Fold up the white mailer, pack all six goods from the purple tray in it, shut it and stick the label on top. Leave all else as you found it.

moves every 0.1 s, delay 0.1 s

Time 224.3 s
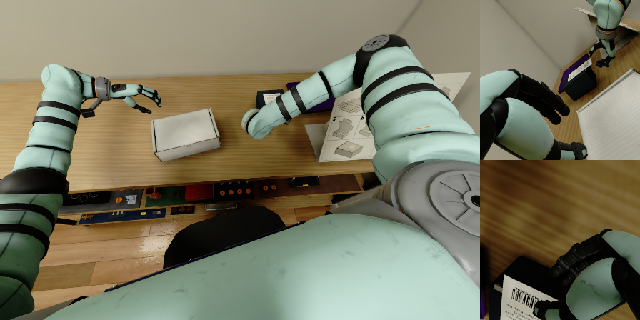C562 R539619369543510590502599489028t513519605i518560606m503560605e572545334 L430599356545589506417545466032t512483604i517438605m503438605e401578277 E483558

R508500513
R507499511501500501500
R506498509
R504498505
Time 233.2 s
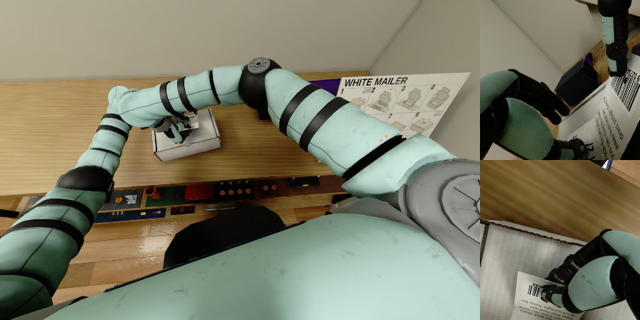C562 R458612345529555579496583444000t513534604i518542605m503546605e514550322 L456615364550586512420551468029t513479604i517438605m503438605e419586282 E483558

Rt500499500i500501500m500501500 Lt500509502
R501497500t500499500m500502500
Rt500498500i500503501m500502500 Lt500510501
R501497500t500498500i500504501m500503500 Lt500511501
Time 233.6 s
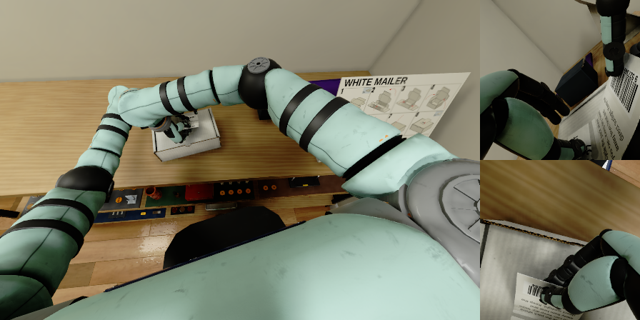C562 R458612345529555579496583444000t513532605i518541605m503547605e514550322 L456615364550586512420551468029t513480604i517438605m503438605e419586282 E483558

R502497499t500495499i500509500m500506500
R503497495t500490500i500513499m500510500 Lt500512501
R504496490t500493500i500517497m500507500
R505495487i499514496 Lt498513500
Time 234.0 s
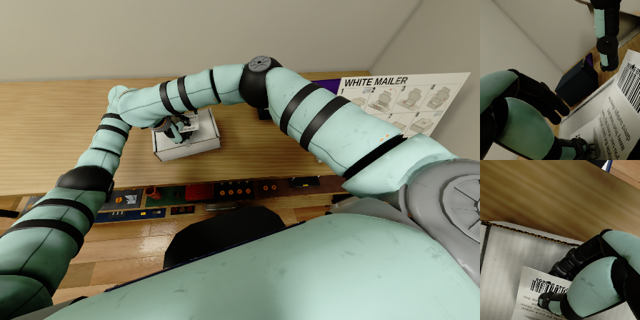C562 R459611344529555579496583444015t513525605i518553606m503555606e514549322 L457615364550586512421551468030t516480605i517438605m503438605e419586282 E483558

R506494485499500500500i499510497 Lt495513500
R508493484498498500500t500499500i500499501m501498498 Lt493514500
R513491483497495500500i500494503m501497498 Lt493513500
R520487480495490499500 Lt492512501
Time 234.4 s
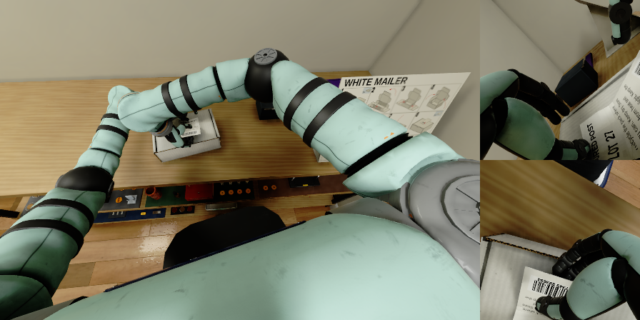C562 R462609338527556579497582443024t513523605i518562604m503558606e517547324 L456615364550586512421551468032t516482604i517438605m503438605e419586282 E483558

R527483478493487499500i500495501
R530483479492486499500 Lt493512501
R530483480493485498500e529492512
R529483480493485498500 Lt494511500
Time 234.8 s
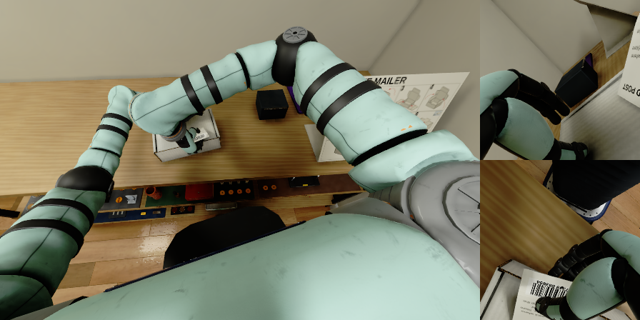C562 R472603329511563577510576436020t513523605i518556606m504555605e527542331 L456615364550586512420551468033t513484605i517438605m503438605e418586283 E483558

R527485482493487498500
R517490489495492498500 L501504500500500500500
Lt493511499
hold
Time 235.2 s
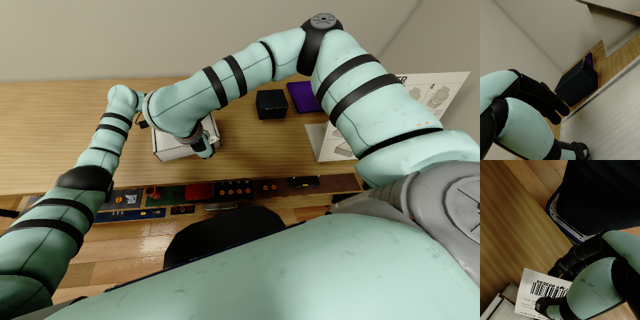C562 R481598322500568573522571433020t513523605i518556606m504555605e537538334 L456615364550586512420551467033t513484605i517438605m503438605e418586283 E483558

Rm500501501
hold
hold
R500499501
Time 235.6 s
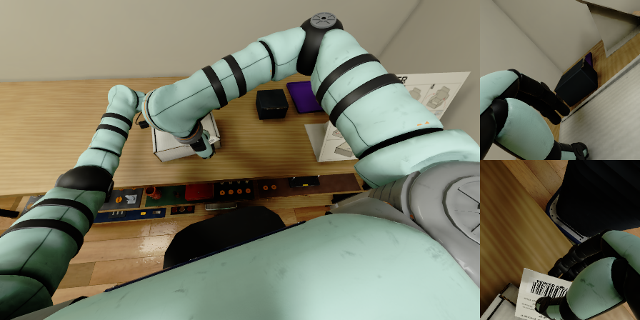C562 R481598322500569573522571433020t513523605i518556606m504556605e537538334 L456615364550586512420551467033t513484604i517438605m503438605e418586282 E483558

Lt493510500
hold
hold
Lt493510501
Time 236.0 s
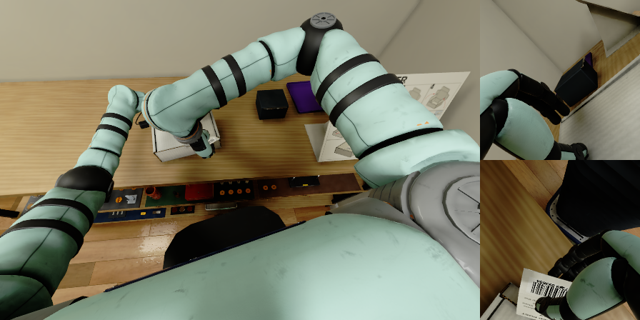C562 R481598323500569573522571433020t513523605i518556606m504556606e537538334 L456615364550586512420551467033t513484604i517438605m503438605e418586282 E483558

hold
hold
R500498500 L501502500t493510500
R501489500 L499494499
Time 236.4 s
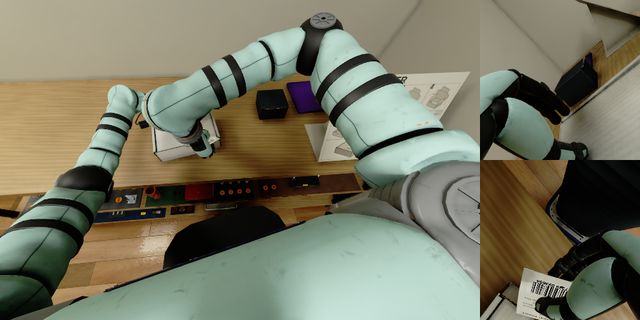C562 R481598323500569573522571433020t513523605i518556606m504556606e537538334 L456615364550586512420551467033t513483605i517438605m503438605e418586283 E483558

R501480499m500499499 L496486498500500501500
R499479499502503501500 L489483494500500504500t497504500
R497482499505506502500 L481485489499501506500t504494500
R494488501508509503500 L473490485498501508500t506492500
